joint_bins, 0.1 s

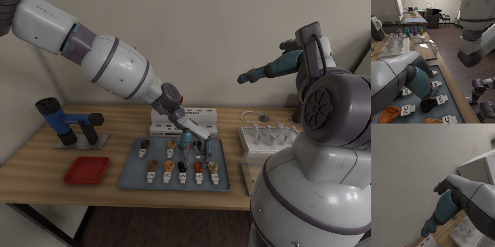R joints 61 -12 -17 139 -7 -89 60, 673 25 402, 62 68 -39, 79 -52 33, 119, tips 21 -14 152, 30 130 154, 6 130 155. L joints -29 137 27 108 -7 41 118, 570 155 66, -51 -18 -84, -38 93 3, 19, tips 21 -31 154, 22 -86 155, 9 -54 93. Torso joints 399. Camera 226 36 541, 71 32 -63, 42 -91 0

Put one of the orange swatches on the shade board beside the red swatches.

128 128 128 128 128 128 128 255 128 128 128 128 128 128 128 128 128 127 129 129 128 128 128 128 41 128 128 128 128 128 128 128 128 128 128
